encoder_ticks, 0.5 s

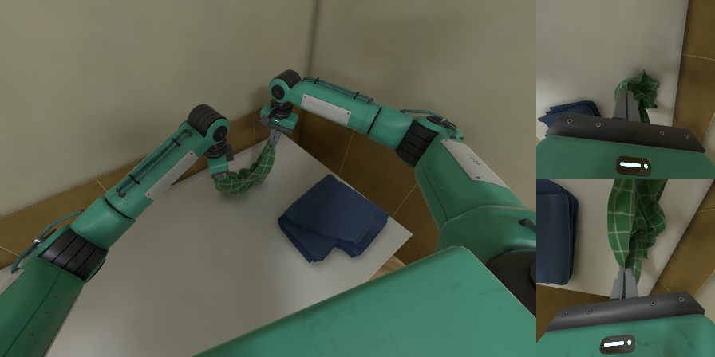R joints 70 39 -70 78 74 -85 -102, 714 -263 1016, 11 11 -99, 66 74 15, 2. L joints 59 4 -61 83 46 -104 150, 621 -55 1015, 15 -1 -99, 99 -4 15, 1. Torso joints 753. Base. Head -20 49. Camera 130 -29 1541, 62 -23 -75, -34 -94 0
2844,2490,1249,2939,2895,1085,886,2,2722,2094,1355,2992,2574,861,3758,1,753,0,0,2048,1820,2602

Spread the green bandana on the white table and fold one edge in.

2856,2529,1286,3067,2881,1062,1127,3,2747,2156,1383,3104,2587,806,3795,3,753,0,0,2048,1819,2602
